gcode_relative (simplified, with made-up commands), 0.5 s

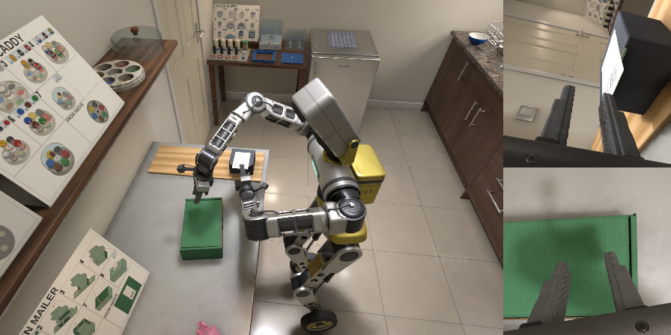R 570 -31 177, 32 3 -95, 14 -99 2, 36. L 373 -226 118, 8 -100 1, 1 0 -100, 26. Base. Camera 416 799 1156, -6 -70 -71, -100 9 0

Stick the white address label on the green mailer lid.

T1 G91 G1 X10.8 Y-7.7 Z2.9 A1.3 B-1.0 C-8.6 S35.6
T2 G91 G1 X-0.3 Y0.6 Z-0.6
